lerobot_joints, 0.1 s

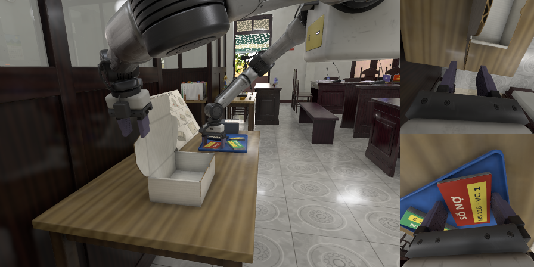R joints 51 56 -95 81 70 -50 -44, 442 -415 798, 0 0 -100, 98 -21 0, 88. L joints 71 43 -86 94 85 -70 -40, 540 186 1020, 0 -26 -97, -100 0 0, 40. Torso joints 482. Base. Camera 225 758 1172, 23 -94 -26, -97 -23 -3
{"right_j1.pos": 50.7, "right_j2.pos": 55.6, "right_j3.pos": -95.2, "right_j4.pos": 80.9, "right_j5.pos": 70.3, "right_j6.pos": -50.1, "right_j7.pos": -44.3, "right_grip.pos": 93, "left_j1.pos": 70.5, "left_j2.pos": 42.8, "left_j3.pos": -86.4, "left_j4.pos": 94.5, "left_j5.pos": 84.7, "left_j6.pos": -69.8, "left_j7.pos": -40.1, "left_grip.pos": 43, "t1.pos": 481.7, "forward.pos": 0.0, "left.pos": 0.0, "turn_left.pos": 0.0}

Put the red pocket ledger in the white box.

{"right_j1.pos": 50.9, "right_j2.pos": 55.4, "right_j3.pos": -95.3, "right_j4.pos": 80.8, "right_j5.pos": 70.0, "right_j6.pos": -50.6, "right_j7.pos": -43.9, "right_grip.pos": 73, "left_j1.pos": 70.5, "left_j2.pos": 42.9, "left_j3.pos": -86.4, "left_j4.pos": 94.4, "left_j5.pos": 84.7, "left_j6.pos": -69.8, "left_j7.pos": -40.1, "left_grip.pos": 43, "t1.pos": 481.6, "forward.pos": 0.0, "left.pos": 0.0, "turn_left.pos": 0.0}
